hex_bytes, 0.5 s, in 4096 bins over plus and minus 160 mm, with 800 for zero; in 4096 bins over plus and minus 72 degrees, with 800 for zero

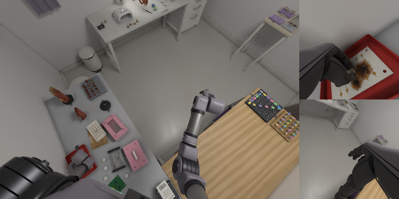R 336 737 279, 0 100 0, 38 0 93, 96, tips 15 -12 123, 26 105 124, 5 106 125, -16 106 122, -40 102 103. L -533 1030 -122, 0 100 0, 78 0 62, 9, tips 15 -33 124, 21 -57 125, 5 -57 125, -12 -43 55, -28 -40 51. Base. Camera 1052, 0 93 36, 100 0 0

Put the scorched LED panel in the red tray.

8008008008008008000008008008008008008008008008008008008008008008008037FE806800800800B2A7EC95084381B6F08248006F38347FF81A8417FE81B833800800800
